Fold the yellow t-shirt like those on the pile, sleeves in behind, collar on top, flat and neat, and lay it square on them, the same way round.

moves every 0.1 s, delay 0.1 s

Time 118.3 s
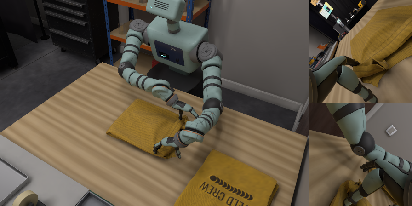C540 R544722477529594483581467451080t513490603i518589604m503589605e467700551 L517725431500600501595501468081t512510603i518410604m503410605e570705482

R509493497496500495500e504497498 L511495494499498499500
R510492495496500494500e504495498 L512494494500498500500
R510492495496500494500e506496498 L511493495500497500500
R509494496496500494500e507500498 L511495495500497500500
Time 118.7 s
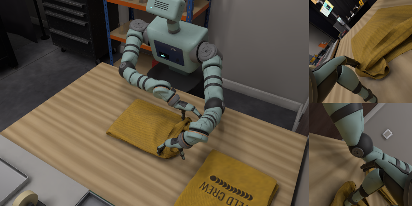C540 R548719475536591479578459453080t512489603i518589604m503589605e468699550 L521724428500600500596500470081t512510603i518410604m503410605e572703481

R509494496496500495500e508501499 L512496495499497500500
R509496496497500496500e510502499 L511497495499497500500
R509497496497500496500e511502499 L511498495500497500500
R509498496497500496500e510501499 L510499495e505493498
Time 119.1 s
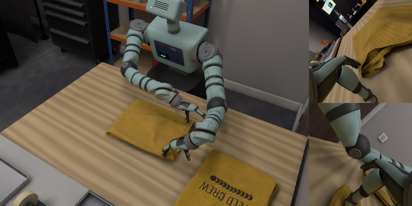C540 R552718472542587475575451455080t512489603i518589604m503589605e471698550 L526723425500600499597500475081t512510603i518410604m503411605e574702481

R506498499e508501499 L507499498500499500500e504494498
Re504502500
R500498502 L500497502
hold
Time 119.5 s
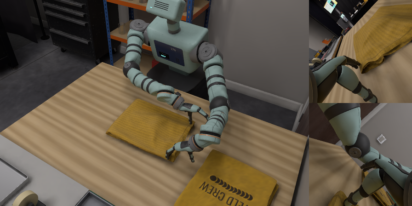C540 R555717471545585473573447456080t512489603i518589604m503589605e473698549 L529724424500600500597500477081t512510603i518410604m503411605e577701480

hold
hold
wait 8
R499490503502501502500t500509502i500493501m500496500e497486497 L500490502500499499500t500496501i500505501m500505500
R498482504504502504500m500495500e493471494 L500482502
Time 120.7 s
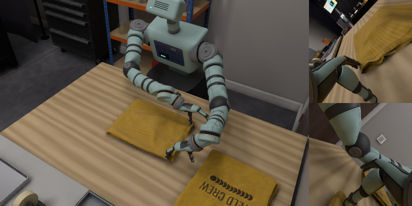C540 R555718471545585473573447456080t512489603i518589604m503589605e473698549 L529723424500600500597500477081t512510603i518410604m503411605e577701480

R494478506505503506500t500507501i500494501e490463494 L500476504499500499500t500495501i500505501m500505500
R490478509506503508500i500498500m500495500e489460496 L500473505499500498500t500495500i500505500m500505500
R487478512507503509500t500499500m500500499e489461499 L498470505499500498500t500491501i499506501m500502500
R484478514507504510500t500506501i500496500m500498500e490466501 L497468506499500498500t500498500i500501500m500502500
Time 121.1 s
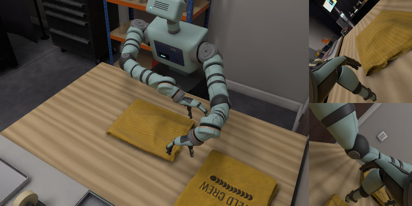C540 R552710472536590477575457450072t513498605i518581606m503584605e469683547 L529715424502600499597498478075t513505604i518417605m504417605e577696479

R482480516508504510500t500501500i500499500m500498500e490469503 L497467508499500498500t500494501i500504500m500503500
R481482517508504510500t500504500i500498500 L496467509500500498500t500502500i500499500m500501500
R480484517508503510500t500509500i500495500m500496500 L495468510500500498500
R480485516508503510500t500498500i500502500m500499500 L494469511499500498500
